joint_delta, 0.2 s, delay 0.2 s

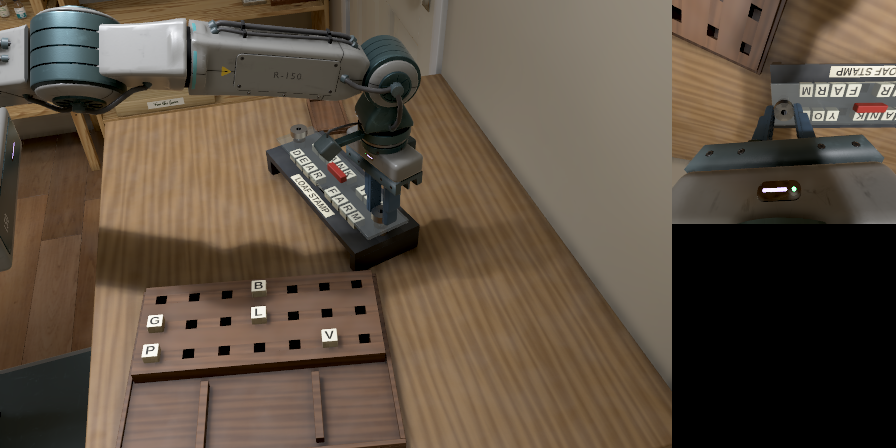R joints -142 -71 -132 46 -46 77 158, 710 -259 91, 0 0 -100, -30 96 0, 27. Torso joints 558. Camera 448 -896 697, 21 70 -68, 95 -31 -2

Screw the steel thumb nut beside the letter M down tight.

R501491514492485510391511
